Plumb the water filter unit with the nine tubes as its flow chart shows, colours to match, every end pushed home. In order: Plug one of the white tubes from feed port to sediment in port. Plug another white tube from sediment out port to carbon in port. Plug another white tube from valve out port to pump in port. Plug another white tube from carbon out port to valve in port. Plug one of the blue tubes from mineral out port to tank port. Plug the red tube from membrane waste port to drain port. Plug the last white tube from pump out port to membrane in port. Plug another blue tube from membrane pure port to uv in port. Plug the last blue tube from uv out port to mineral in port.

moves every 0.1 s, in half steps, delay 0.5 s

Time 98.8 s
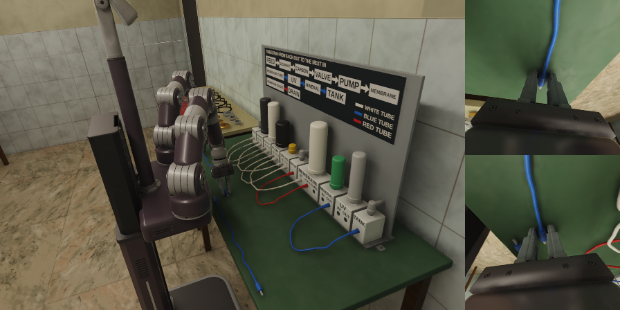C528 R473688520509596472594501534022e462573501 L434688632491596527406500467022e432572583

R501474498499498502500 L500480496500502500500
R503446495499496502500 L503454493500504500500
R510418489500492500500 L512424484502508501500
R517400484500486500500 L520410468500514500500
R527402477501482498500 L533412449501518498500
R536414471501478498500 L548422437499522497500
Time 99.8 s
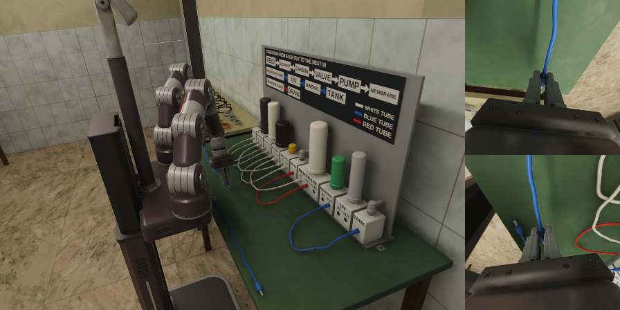C528 R475672518511596474592500540013e461562492 L436674629492595529404500473012e432560576

R557484461502474496500 L573488409498526495500
R556492458502474496500 L572494406498526495500
R556496458504474497500 L572498406498526495500
R555496460504476497500 L571500408497526496500
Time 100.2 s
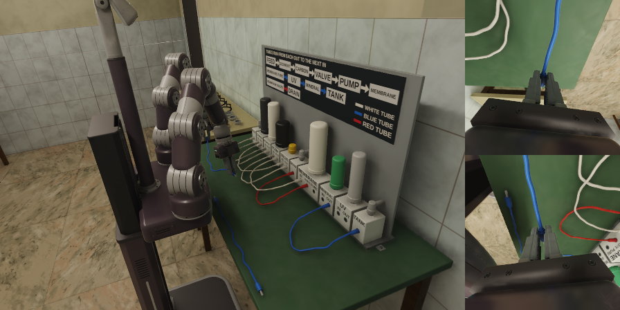C528 R484657512517596477584499554013e462552480 L448661614498595531401502489013e433549560

R555498460503476495500 L571500408497526496500
R553500459503474495500 L571502408496526494500
R554500457504474497500 L572504406496526494500
R556500458504474497500 L570504405497526496500
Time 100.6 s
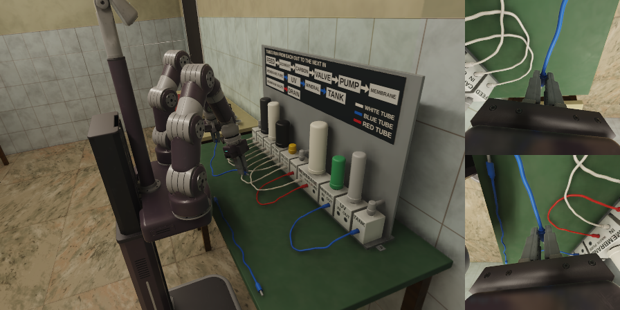C528 R496654504522596482572496569013e465547472 L464657596506595530400504508013e436545548

R556504458504474497500 L571506403497526496500
R553504459504474497500 L571506408495526496500
R552504456504474497500 L571508408495526496500
R554506457504474497500 L569510407495526496500
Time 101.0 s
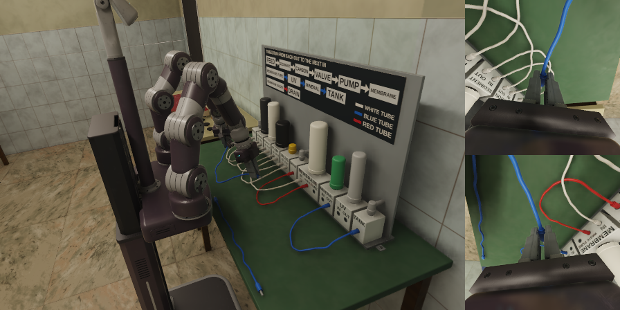C528 R508654496527596489558493581013e468546465 L479657577514595528404507526013e439545539

R554508457504476497500 L568510406495526496500e547514472
R554508457504476497500e523498493 L569510407497526496500e552512470
R554508457503474499500e520504487 L569512407497526496500e551516467
R552510456503474499500 L569514409495526497500
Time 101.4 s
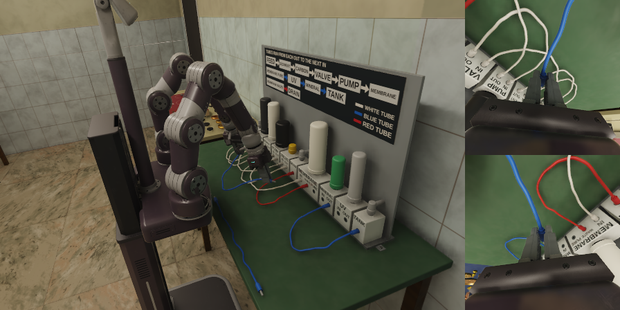C528 R519655487530595497541490591013e472545459 L494658558521595523410509544013e444547533

R551512458504476500500e556504480 L565512412495526497500e529514481
R550514460503478499500e556508480 L562514417495524496500e543526467
R550516460502476496500e546520473 L565516416497524496500
R553522459504474497500e542532469 L569520413496526498500
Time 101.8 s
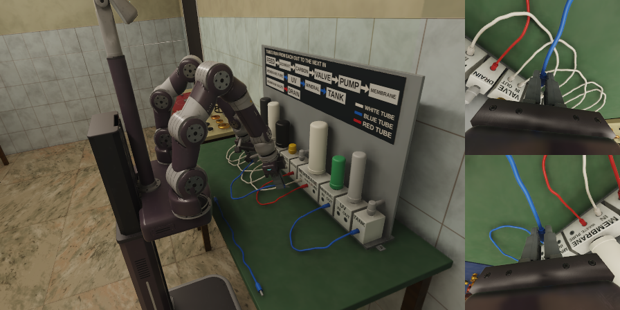C528 R531656478531595505524487596013e480545455 L510660538527595517420511559013e454550527

R555528460504472500500e551538469 L572524415495528497500
R559532462504470500500 L575528419495528496500
R560540467504470497500 L576534426495530496500
R560550471503470499500 L573542431495532497500
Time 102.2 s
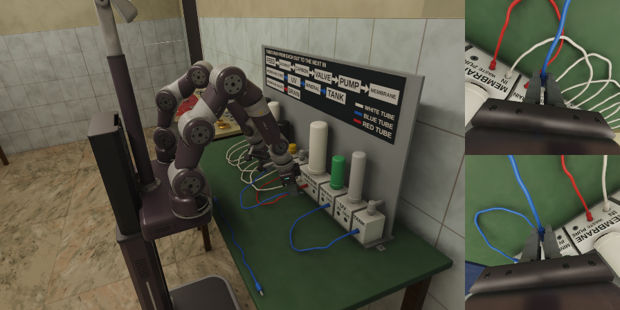C528 R542659469528595513506485599013e489547450 L524663520531595510432514572013e463555520

R552550481503474499500 L563542448495526497500
R537544489503482499500 L546534469495520496500
R519526498501490498500 L525520485497512496500
R504508502
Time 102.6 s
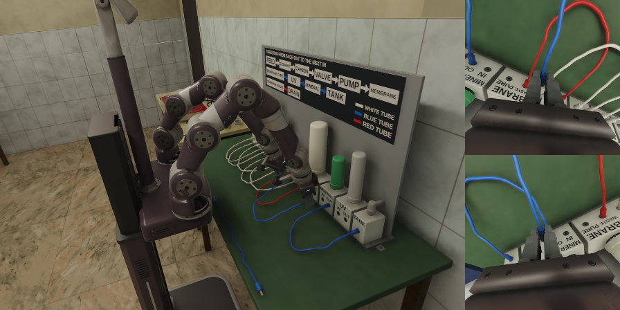C528 R555665461525594521486482597013e500555443 L540669502533595502448516584013e474564512

hold
L497498501498500499500
hold
hold
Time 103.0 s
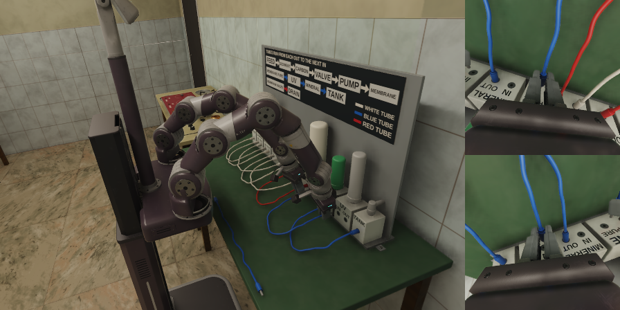C528 R566676456521594528469479593013e512567438 L553677491533594494465519592013e483577508

hold
hold
hold
R496496503 L496496503
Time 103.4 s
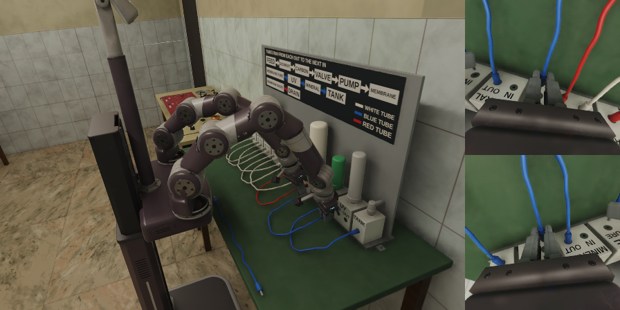C528 R567677456521594528467479592013e513568438 L554678490534594492467520592013e484578508

R496496505
L496498503
hold
hold
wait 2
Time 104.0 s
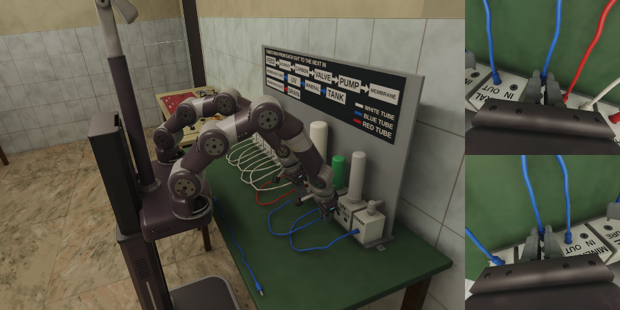C528 R567677456521594528467479592013e513568438 L554678490534594492467520592013e484578508

R505496498501500498500 L505492504
R513494495 L511486510501500498500
R517496497501500498500 L514490509
R514498502 L514496509
R513498506 L514498507
R514496509 L514498507
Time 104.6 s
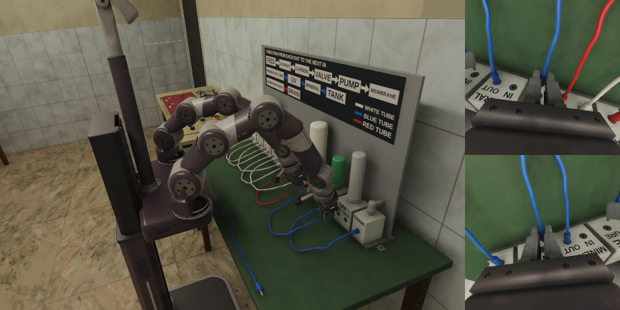C528 R567677456521594528467479592013e513568439 L554678491534594492467520592013e484578508

R514496507 L514498507
R516498508 L516496508
R524498510 L522496509
R530496512 L530496512
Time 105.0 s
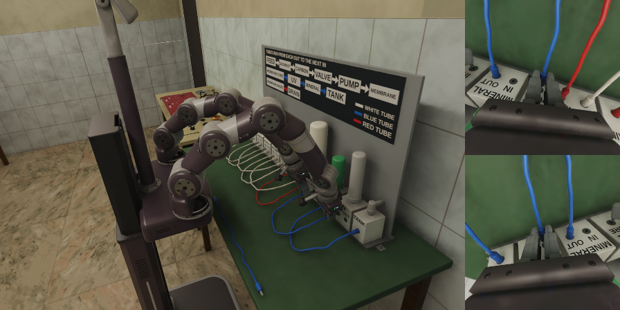C528 R571677456521593529467479592013e514569438 L558677492534594492467520592013e485579509

R531496513 L532496511
R534496512 L534496512
R538498514 L536496513
R540498515 L539496512
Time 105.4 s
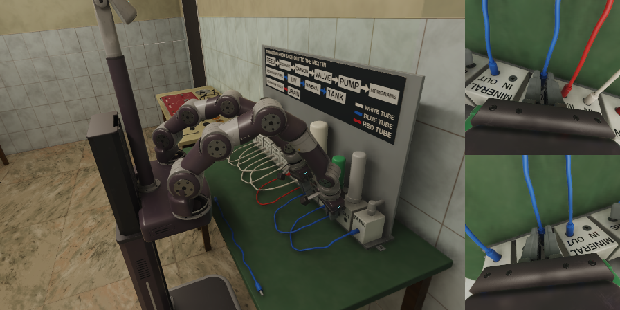C528 R573677457520594529467479592013e515571439 L560677493533594492467519592012e487581510

L539496512
R538498514
hold
hold
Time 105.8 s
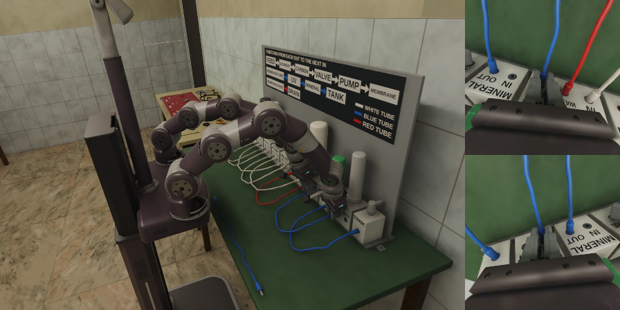C528 R574677457518594528467479592013e517573439 L561677494531595492467519592012e489584511

hold
R520498510 L519496507
R507500503 L507498503
R497500501 L498498499
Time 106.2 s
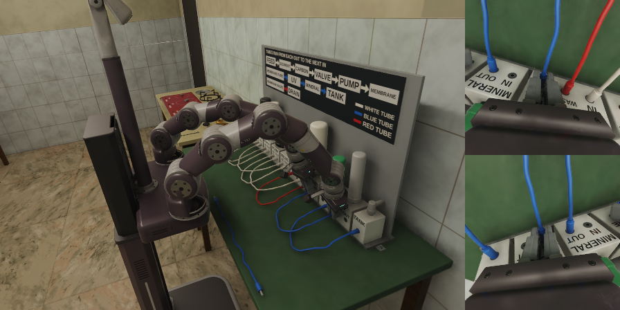C528 R575677457518594528467479592013e518574440 L562677494531595492467519592012e489586511

R489500499 L490498497
R489500499
L489498499
hold
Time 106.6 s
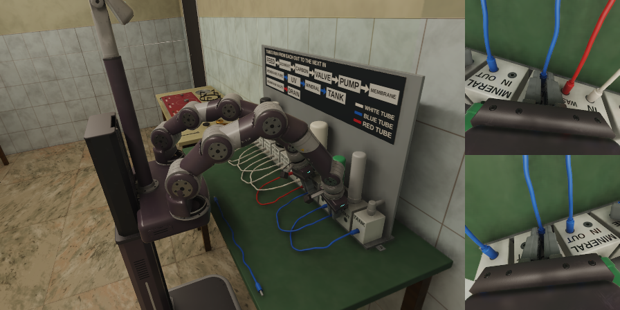C528 R575677457519594528467479592013e518574440 L562677494532594492467519592012e489585511

hold
R491500500500500500510 L491498500500500500510
R491500500 L492498498499500502509
hold
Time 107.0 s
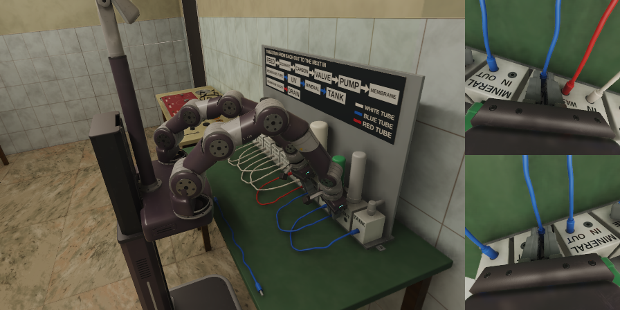C528 R575677457522593529467479592013e516571439 L562677494535594492467520592012e487581510

R499494502 L499496502
R495478497499506502500 L493490505500494500500
R484454492498514499500 L479476506500486500500
R468436484498524499500 L457464510503478499500
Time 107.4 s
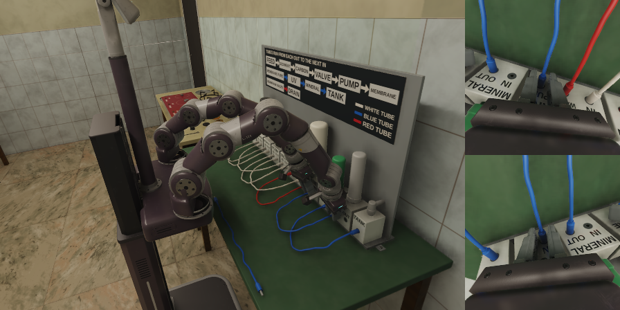C528 R574677457522593529467479592023e515571439 L561677494535593493467520592022e487581510

R455428478497530501500 L439460520504470500500
R446436474496534500500 L430466526504466502500
R443452475496536500500 L427474531503464504500
R442466474495538502500 L424482534505464504500
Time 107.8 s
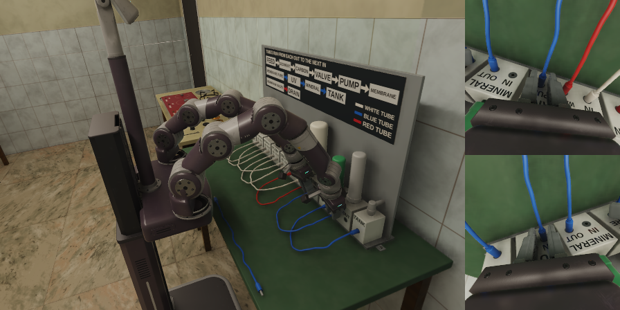C528 R574674456522593528470479593023e514570439 L561676494534594493464520591021e486581510

R440474473495536502500 L418484536505464504500
R438480472495536502500 L415488537505464504500
R434484470495536502500 L412490540505464504500
R433490472492538503500 L412492540504464506500
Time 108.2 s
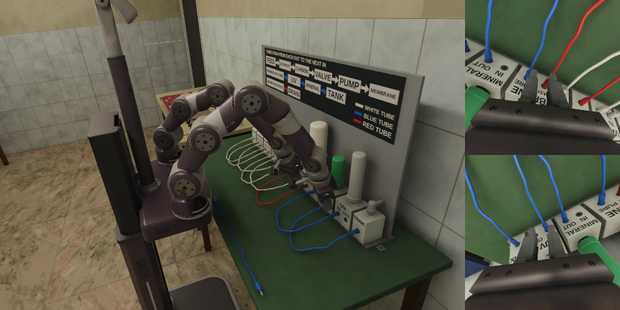C528 R564661452529594520491481598023e503556438 L548668498535594503445518581021e479570510

R433494472494538504500 L411494541504464506500
R436496471494536504500 L413498542504464506500e470474508
R436498471494536504500 L413498542504464506500
R437502470494538504500 L414498540504464506500
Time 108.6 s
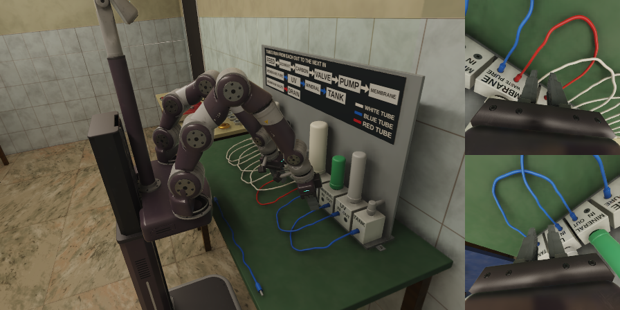C528 R552656446532594509518485597023e491548439 L531666505530594514425515565021e469561510

R436504471494538504500 L414498540504464506500
R438506472496536505500 L414502540501464507500
R440510473496536505500 L416504540501464507500
R442516472496538505500 L421504539501464507500
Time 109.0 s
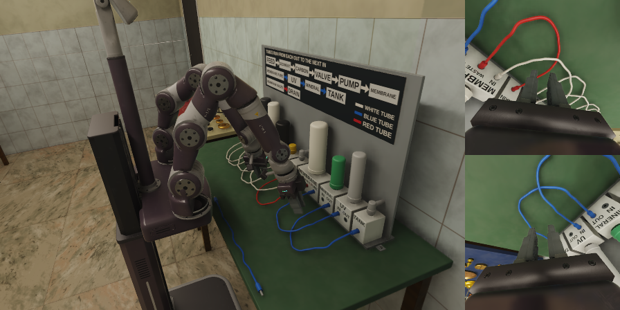C528 R538655439531595496544489589023e482543439 L513665514522595522410511543021e461555512

R444520473496538505500e494506499 L422506538501464507500
R446524474497538505500e507506499 L424508537502464505500
R449530473497536505500e515508501 L427510536500464504500
R450536474497536505500 L432512536500464504500
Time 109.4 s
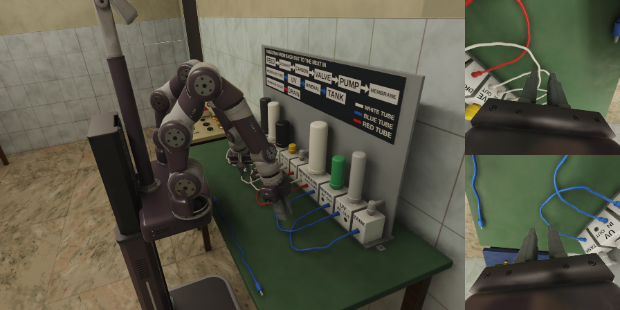C528 R526656433527595486566493575023e474543439 L496665522512595527402507519021e454552515

R455540478497534505500 L438512532500466504500
R466536483498528504500e525522499 L453512524500472504500
R477528489499520502500 L468510516500480504500
R489514495 L485506508
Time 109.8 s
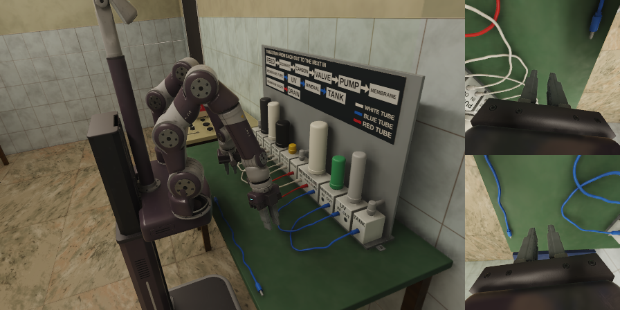C528 R514661427518596477584497554023e471544439 L479667530501596530400503492021e449550519

R496504498498504499500 L494502504500498500500
L497498501
R499498502500500500500
hold
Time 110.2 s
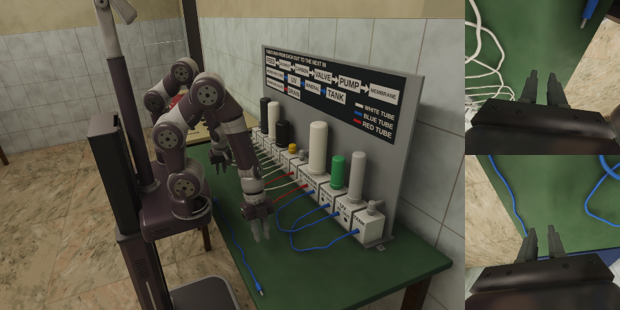C528 R506669423509596473594500533023e476549438 L468670536492596528405500470021e447550522

R500498500
hold
hold
hold
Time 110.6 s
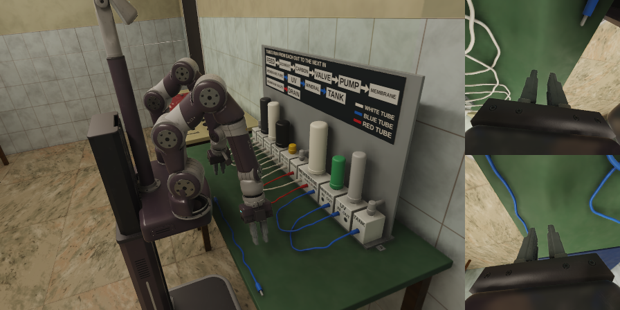C528 R505670422509596472595500530023e477550438 L466670537491596528405500468021e447551523

R500500500 L500500500
hold
L500500500
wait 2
B498497500
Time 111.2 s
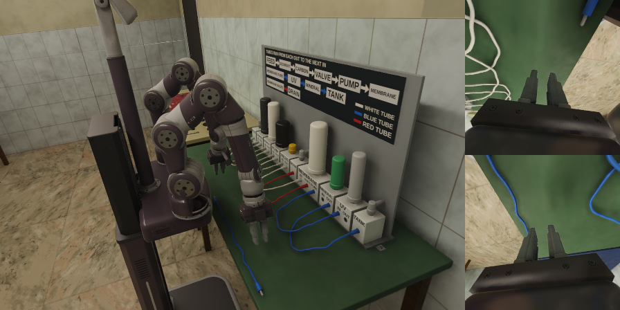C528 R505670422509596472595500530023e477550438 L467670537490596528405500468021e447551523

B492486500
B484473499
B476461498
B473456498
B473456499
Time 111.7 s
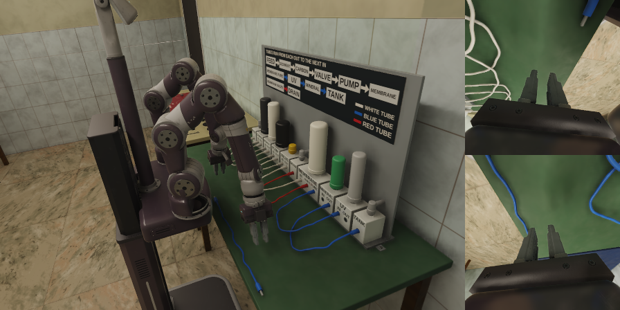C528 R505671422509596472595500530023e477550438 L467670537490596528405500468021e447551523

B477463499
B484473499
B493488500
hold
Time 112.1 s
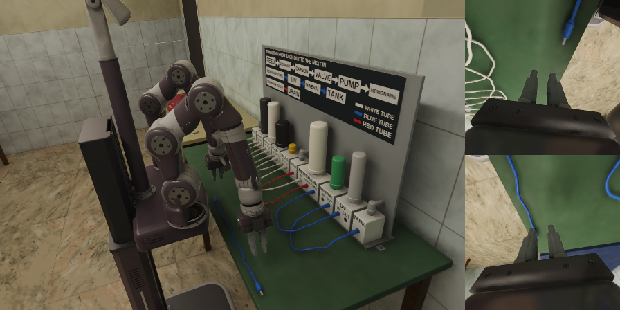C528 R502670408509596472595500530023e474550426 L464670522491596527405500468021e445551511

R503498508
hold
hold
hold
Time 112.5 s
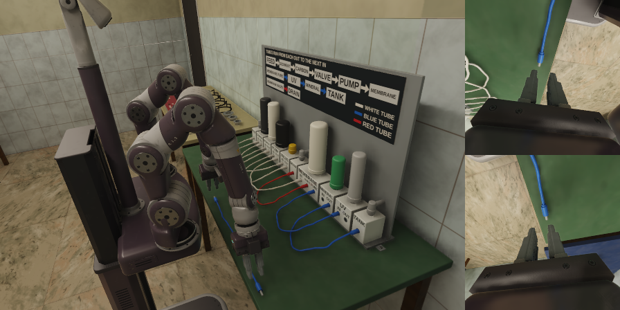C528 R499671390509596473595500530023e471550408 L461670505491596528405500469021e442551493

hold
hold
hold
R502518505 L502518501
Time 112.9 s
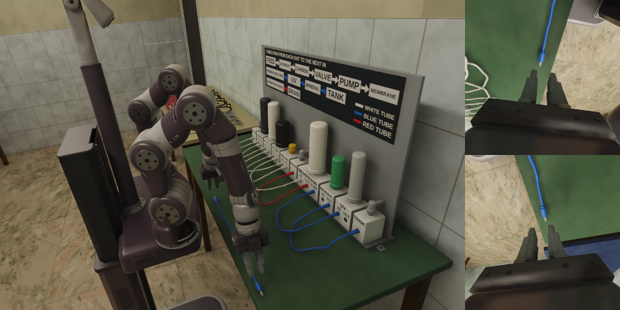C528 R499670392508596472595500530023e471550407 L461670506491596527405500468021e441551492

R503538508500498500500 L503538499
R504548511500496500500 L505546498
R505544513 L506544501
R503530508 L504538500
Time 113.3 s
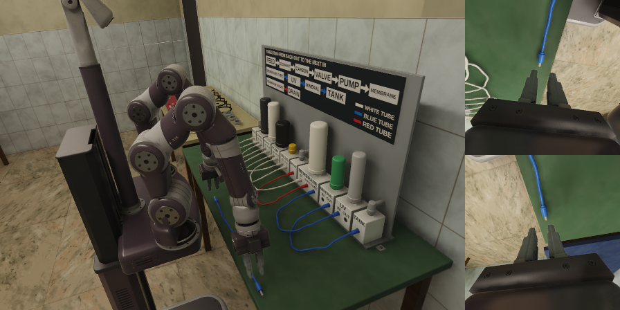C528 R499671391508596472595500530023e471550407 L461670506491596528405500468021e441551492

R500518504 L502534501
R497518501 L500528500
R497524501 L498522499
R498526499 L498518499
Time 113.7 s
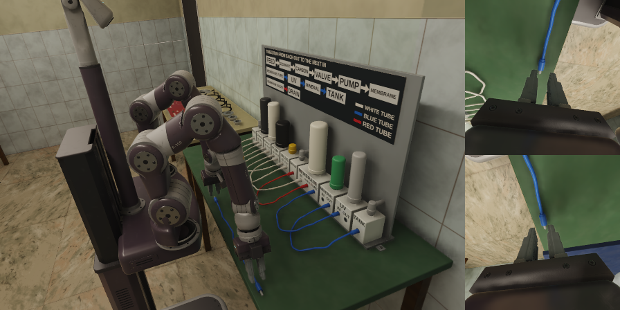C528 R500679393509596472595501531023e474556408 L462678506490596528405500468021e447556492

R498522499 L500516500
L499510502e496512500
R499502502
hold
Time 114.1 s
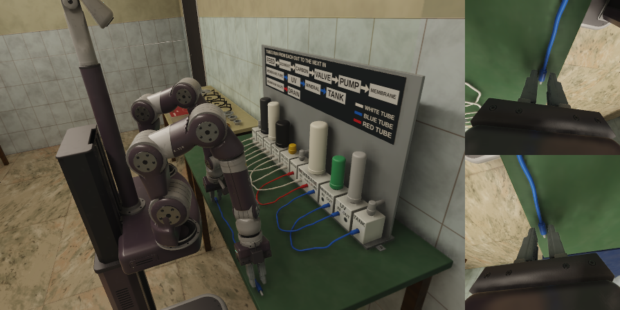C528 R500684394509596472595500531023e476562409 L463685506490596528405500468021e451563491

hold
R499500502500498500477 L499500502500500500478
hold
R497500501500500500500
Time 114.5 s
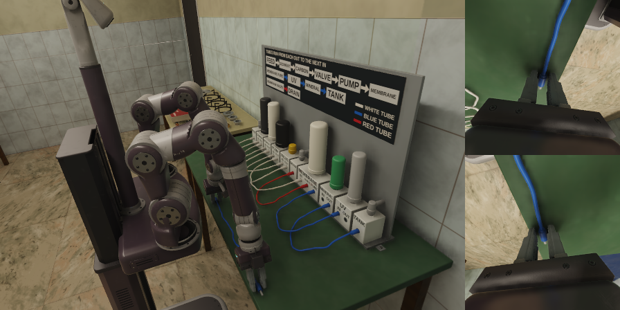C528 R500688393509596472595500531023e476566409 L463688506491596528405500468021e452566491

hold
hold
hold
R499474502500498500500 L500474500500502500500
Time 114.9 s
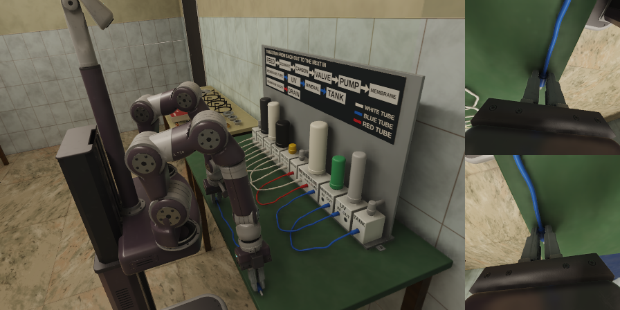C528 R500688394509596472595500532013e476566409 L463688506491596528405500469013e451566491

R501444503500494500500 L503446499500504500500
R508416506500490500500 L511416496500510500500
R516400512500484500500 L522400491501516498500
R530402525501476498500 L541404484501524498500
R543416536502468496500 L561416478501532498500
R553440543504464497500e497456510 L576438474501536498500e486482498
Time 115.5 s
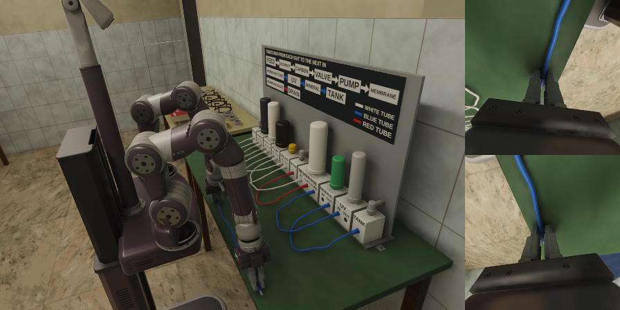C528 R501686394510596472595500533013e475565409 L463686506491596528405500469012e450564491

R562460547504460497500e508478506 L584458472500538496500e511490490
R564480548504460495500 L587478471499538493500
R563490550504460495500 L590490470499538493500
R562494552504460495500 L590496470499538493500
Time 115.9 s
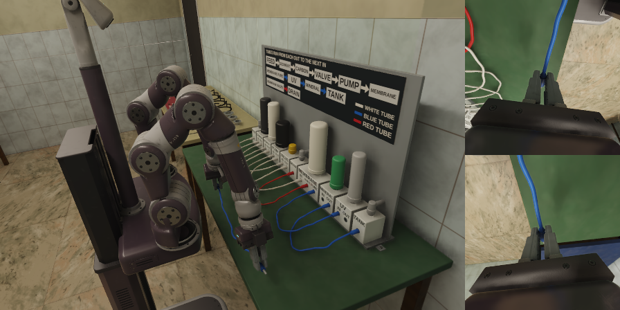C528 R504667397514596474590498544013e469548409 L468667504496596529402502480012e440550491

R562498552506462496500 L588498469497538492500
R561500549506462496500 L588500469496538494500
R559504548506460496500 L585504470496538494500
R559506548506460496500 L585508470496540494500
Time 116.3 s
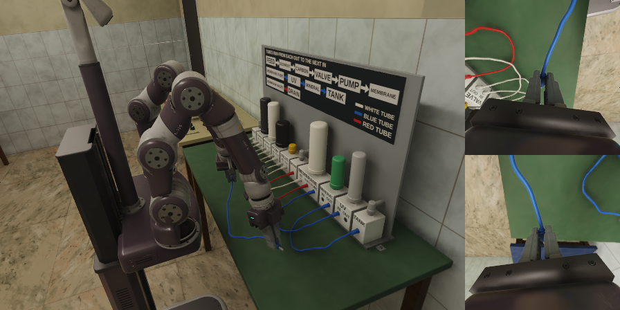C528 R516658406522596481574496567013e469543411 L485657498506596529400504507012e441547489

R560510546506462496500 L585508470497538492500
R559512548506462496500 L586510468496538494500
R557514547506462496500 L586514468496538494500
R558518545508460497500 L583518471495538493500
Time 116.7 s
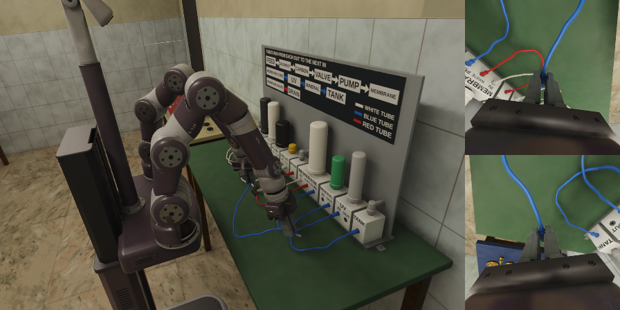C528 R530657417528596492552492585013e477544414 L504657491517595525406508534012e449551487

R558522545507460499500 L582520473495540493500
R557526547507462499500 L583526475494538495500
R558530545507462499500 L582532477495538496500
R560538542507462499500 L579540482495538496500
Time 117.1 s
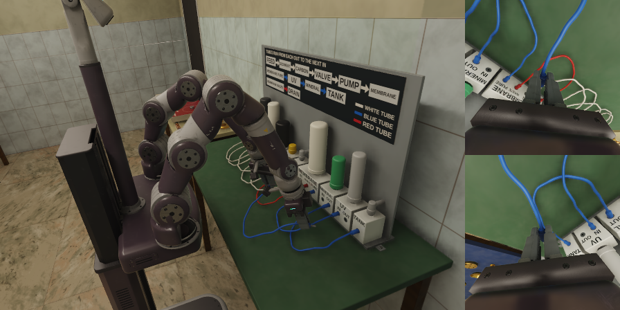C528 R543660427530595504526488596013e487548416 L523659485526595517420512559012e459556485

R559546539506462501500 L577546488494536495500
R547544531504470500500 L561544494494530495500
R533536520504478500500 L540536499495522496500
R514518509 L519518502
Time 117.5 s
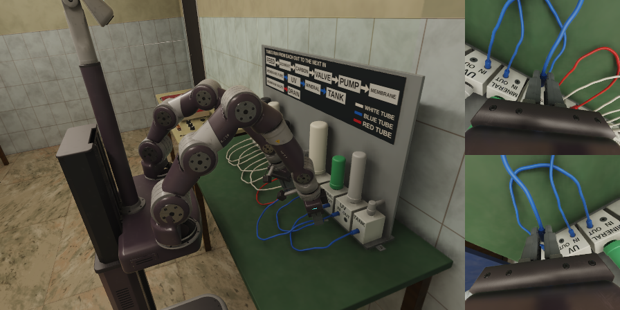C528 R556665437528595517497484599013e498556418 L541664479532595505440516578012e470565485

R501504503
hold
L497498501500502500500
hold
